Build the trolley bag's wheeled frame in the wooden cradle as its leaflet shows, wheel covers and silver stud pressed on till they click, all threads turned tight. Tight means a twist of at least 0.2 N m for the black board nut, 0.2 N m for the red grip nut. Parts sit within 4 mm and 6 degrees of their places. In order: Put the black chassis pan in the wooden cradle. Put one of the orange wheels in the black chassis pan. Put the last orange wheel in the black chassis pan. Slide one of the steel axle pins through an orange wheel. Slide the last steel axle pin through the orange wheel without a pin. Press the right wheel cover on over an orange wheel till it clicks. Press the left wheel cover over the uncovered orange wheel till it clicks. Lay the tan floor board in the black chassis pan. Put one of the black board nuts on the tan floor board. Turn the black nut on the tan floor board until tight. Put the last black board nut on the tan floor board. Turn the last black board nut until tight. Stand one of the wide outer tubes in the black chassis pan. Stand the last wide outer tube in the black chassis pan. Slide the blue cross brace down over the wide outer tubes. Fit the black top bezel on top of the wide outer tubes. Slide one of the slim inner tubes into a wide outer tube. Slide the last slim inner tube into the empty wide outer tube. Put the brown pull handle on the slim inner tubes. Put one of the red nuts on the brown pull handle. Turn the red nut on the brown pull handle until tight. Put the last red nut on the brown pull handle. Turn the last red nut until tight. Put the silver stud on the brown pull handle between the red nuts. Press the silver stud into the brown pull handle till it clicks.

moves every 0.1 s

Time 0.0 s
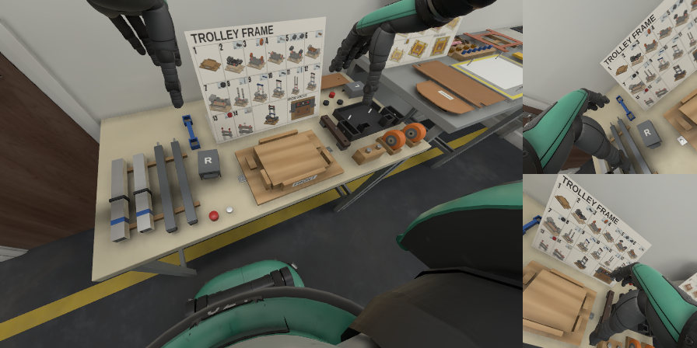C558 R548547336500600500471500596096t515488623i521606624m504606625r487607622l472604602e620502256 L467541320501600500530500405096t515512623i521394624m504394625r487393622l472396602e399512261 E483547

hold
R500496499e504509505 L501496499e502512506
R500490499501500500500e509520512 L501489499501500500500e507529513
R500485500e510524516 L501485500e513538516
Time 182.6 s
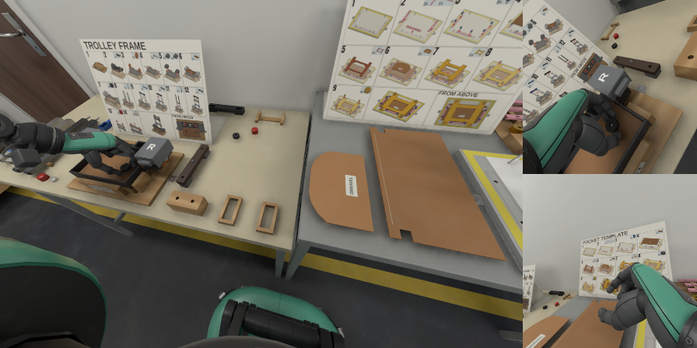C553 R603553298425547546525456586017t515524624i515569626m507543574r490540566l479539560e601585193 L396591329500600500436500423026t517473624i523431625m507432625r491460563l479461557e377557230 E514540

L500501499500459501500t499503501i500499500e504502480
L501500499500445500500
L501500499500443500500t499501501
L501501500500442500500t499500500m500499500
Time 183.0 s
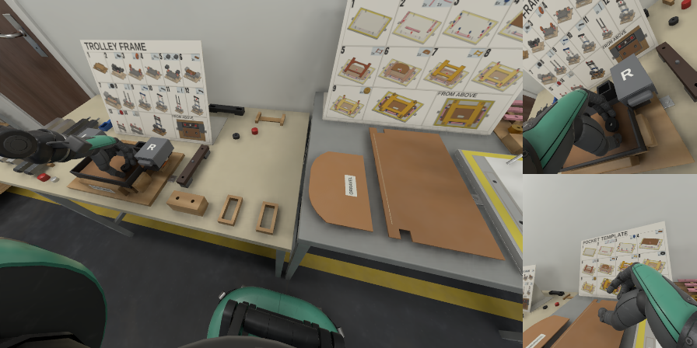C553 R603553298425547546525456586017t515524624i515569626m507543574r490540566l479539560e601585193 L396592329500600499503499400030t515476625i523431625m507431625r491460565l479461559e378558223 E514540

L501501501500441501500t499499500m500500501r499499501l500500501
L501501501500440501500t500495500i500503501m500504501e492488534
L500500501500441501500
L500501500500472501500i500505500m500504500
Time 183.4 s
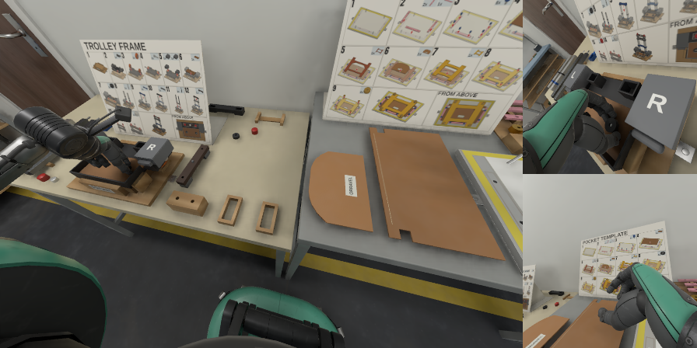C553 R603554298425547546525456586017t515524624i515569626m507543574r490540566l479539560e601585193 L397592329500600500574500432023t515472625i524433626m507434626r490460566l479461560e376555234 E514540

L499501500500517501500t501491497i500504498m499505498r500500499l500500499e502504486
L499501498499549500500t502486496i499506498m499506497r500500497l501500497
L498501498500559500500m500506498
L499500500500560500500t499485496i499507499m500508498r500500497l501499497
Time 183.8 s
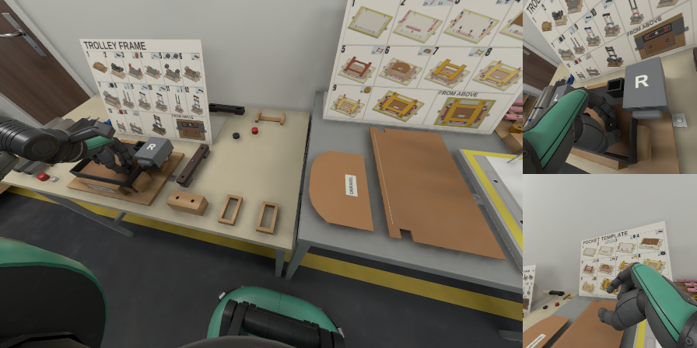C553 R603553298425547546525456586017t515524624i515569626m507543574r490540566l479539560e601585193 L397592329500600499520499402018t517468624i523435625m506436625r490460563l479461557e377557226 E514540

L499500500501559500500i499508498m500508497l500500498
L499500500500559499500t499493498i500504499m500503499l500500499
L499500501500559499500t500500499i500499500m500499500r500500501l500500501
L499500501501532499500t500501500i500498500m500498500r500500502e496493513
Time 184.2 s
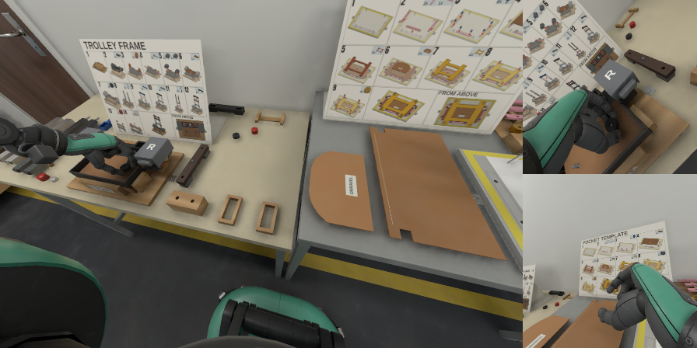C553 R603553298425547546525456586017t515524624i515569626m507543574r490540566l479539560e601585193 L396591329499600499445499417020t517470624i524435625m506435625r490460563l479460556e377557227 E514540

L500500500501487500500t500501500i500497500m500498500l500500501
L500500499500454500500t500501500i500497500m500497500e505507481
L501500499500444500500t500502500i500497500m500497500e507514488
L501500501501442500500
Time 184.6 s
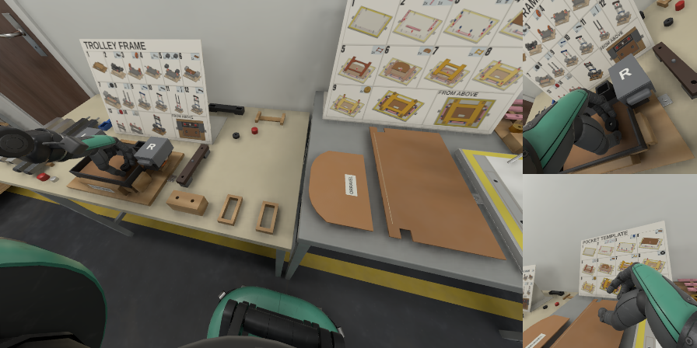C553 R603553298425547546525456586017t515524624i515569626m507543574r490540566l479539560e601585193 L396592328500600499499499400025t517472624i524432625m506432625r490460564l478460557e378559223 E514540

L501500501500441501500i500498500
L501500501500440501500t498498501i500503501m501504501r500500502l501501503
L501500501500440501500
L500500501500465501500i500504500r500500502
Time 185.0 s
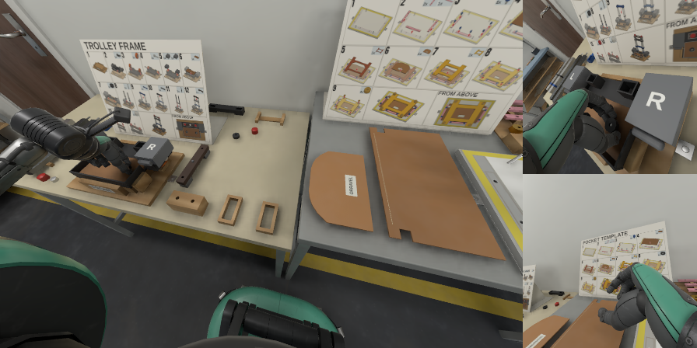C553 R603553298425547546525456586017t515524624i515569626m507543574r490540566l479539560e601585193 L397591329500600501572501430022t515471625i524434626m507434626r490460566l479461560e377557233 E514540

L499501500499509501500t500496499i500501499m500502499e500500493
L499501498499544500500t500492497i500502499m500503498r500499498l500499498
L498501497499558500500r500500497l501500497
L498501499500560500500m500503499r500500497l501500497
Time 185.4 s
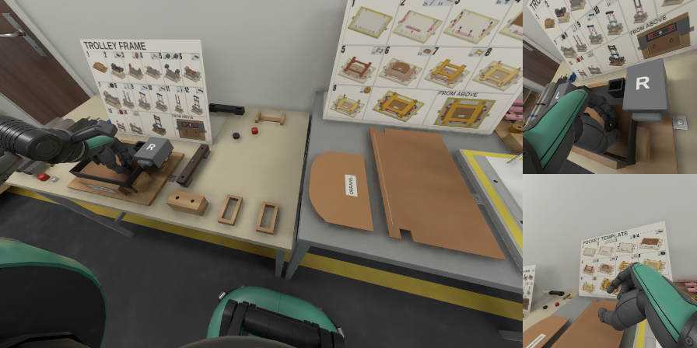C553 R603553298425547546525456586017t515524624i515569626m507543574r490540566l479539560e601585193 L397592329500600499524499403018t517468624i524435625m507435625r490460564l479461557e378560226 E514540

L498500501500561500500t498492498i499504499m500505498r500500497l501500497
L498500501501561500500t499496499i500502500m500503499r500500499l500499500
L498500501501561499500t500499500i500499500m500499500r500500502l500500501
L499500501501536499500t500501500i500498500m500498500r500500502e495492514
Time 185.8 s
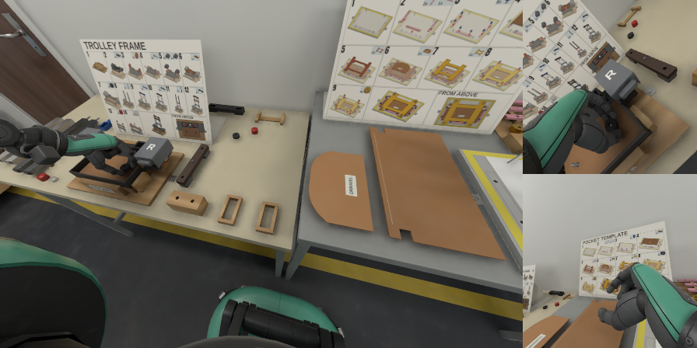C553 R603553298425547546525456586017t515524624i515569626m507543574r490540566l479539560e601585193 L396592329499600500446499416020t518470624i524435625m507434625r490460563l479461557e378559227 E514540

L499500501500492499500t499501500i500497500m500498500l500500501
L500500500500458500500t498502500i500497500m500497500
L501500499501444500500t499502500i500497500m500497500
L502500500501442501500t500503500i500497501m500497501
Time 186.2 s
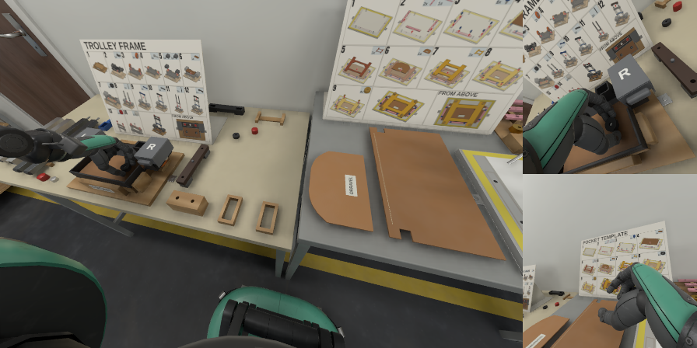C553 R603553298425547546525456586017t515524624i515569626m507543574r490540566l479539560e601585193 L396592329500600500498500400025t517472624i524432625m507431625r490460564l479461558e378559223 E514540

L501501501500441500500t500503500i500499500m500499500
L501501501500441500500t498498500i500503500m500504500r500500502l500500502e493490529
L500501501500440501500i500504500
L500500500500461502500m500504501
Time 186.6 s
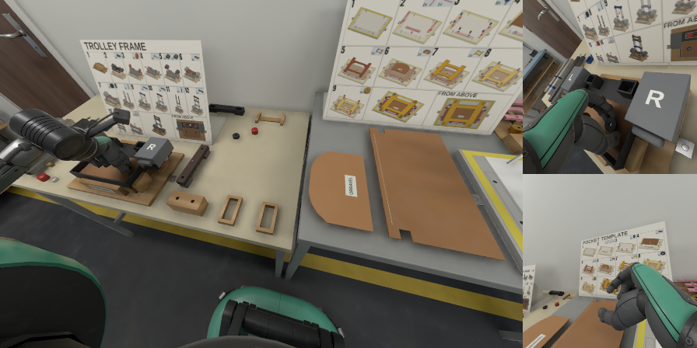C553 R603553298425547546525456586017t515524624i515569626m507543574r490540566l479539560e601585193 L397592329500600501571501429022t515471624i524434625m507433625r490460566l479461559e376556232 E514540

L499500500499504501500t501497500i500501500m500502500
L500501499499541500500t502484495i499506498m499507497r500500498l500500498e506511468
L499501498499557500500t502480493i499508497m499508496r500500497l501500497
L499500499500560500500t500484494i499507498m500507497r500500497
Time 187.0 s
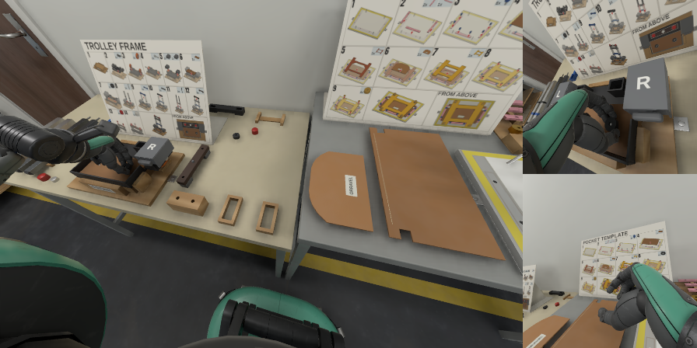C553 R603553298425547546525456586017t515524624i515569626m507543574r490540566l479539560e601585193 L397592329499600499526499404017t516467623i524435624m506435624r490460564l479461557e377558227 E514540

L499500500500559500500t500485495i499509498m500509497r500500497l501499498
L499500501501559499500t500491497i499505499m500505498r500500499l500500499
L499500501500559499500t500498500i500501500m500501500r500500501l500500501
L499500501501552499500t500501500i500499500m500499500
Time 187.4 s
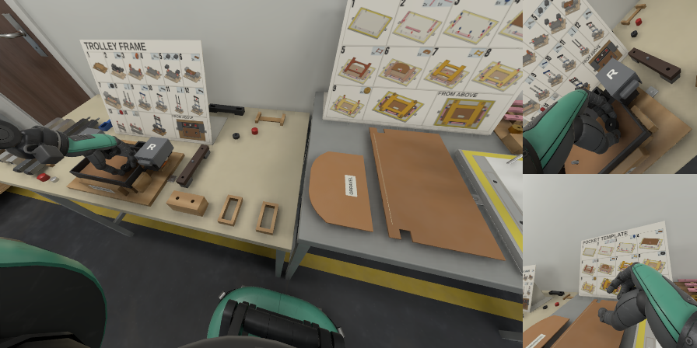C553 R603553298425547546525456586017t515524624i515569626m507543574r490540566l479539560e601585193 L396592329499600500449499414019t517469624i524435625m506435625r490460563l479460557e377557226 E514540

L500500501501531499500i500498500m500498500
Lt499501500i500497500m500497500
hold
Li500499500
Lt498501499i500501500
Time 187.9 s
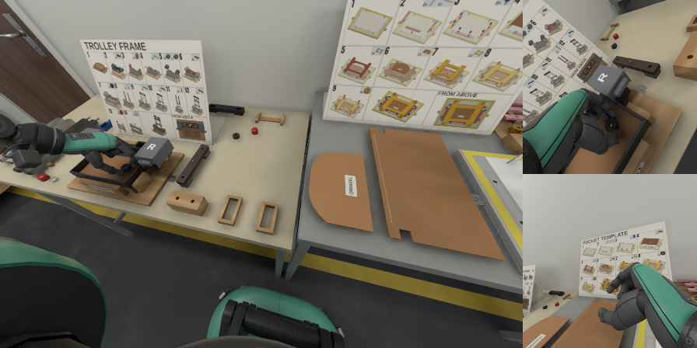C553 R603553298425547546525456586017t515524624i515569626m507543574r490540566l479539560e601585193 L396592329500600500435500424023t517470624i524432625m506432625r490460563l479460557e376557230 E514540

hold
L500500500500492501500
L500500500499471501500e502501484
L500500499499452500500
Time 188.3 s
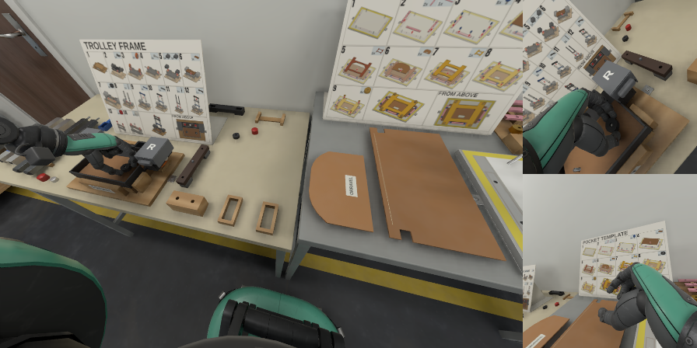C553 R603553298425547546525456586017t515524624i515569626m507543574r490540566l479539560e601585193 L396592329499600499455499411024t516472623i524434625m506432625r490460563l479460557e377557227 E514540

L501500499500443500500t500499500e506509483
L501501500501442501500t501499500i500499500
L501501501501441501500
L501500501500441501500t499501502i500501501m501502501r500500503l500501502
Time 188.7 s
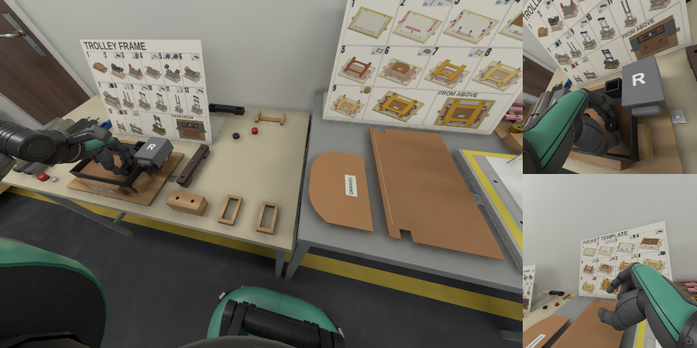C553 R603553298425547546525456586017t515524624i515569626m507543574r490540566l479539560e601585193 L397592329500600500534500406023t516471623i524434624m506432625r490460564l479460557e378559225 E514540

L500500501500440500500t499500502i500502501m501503501
L500500500500453501500t499499501m500504501
L500501500499494501500t501492498i500503499m500504499r499500500
L500501499499535500500t501490497i499504499m500505498r500500497l501500497
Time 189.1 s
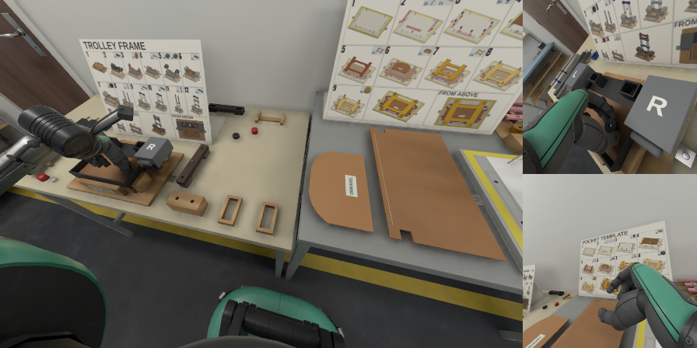C553 R603553298425547546525456586017t515524624i515569626m507543574r490540566l479539560e601585192 L397592329500600500565500424019t516470624i524437625m506435625r490460566l479461559e376556235 E514540

L499501498499556500500t501492498e508513461
L498501499500561500500t499493498i499504499r500500497
L498501500500561500500t499492498r500500497l501500497
L498501500500561499500t499495499i500503499m500503499r500500499l500500499
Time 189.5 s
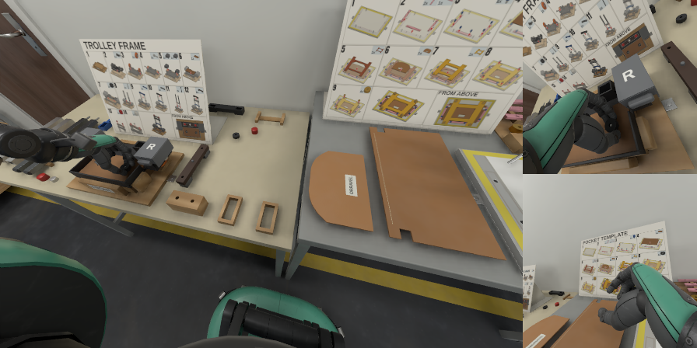C553 R603553298425547546525456586017t515524624i515569626m507543574r490540566l479539560e601585193 L396592329499600499489499401018t516469624i523437625m506436625r490460562l479461555e378560224 E514540

L498501500500560499500t500499500i500500501m500501500r500500501l500500501
L499500501501547499500t500501500i500499500m500499500
L499501500501506499500t499501500i500498500m500498500
L500501500500466500500t499501500i500497500m500497500
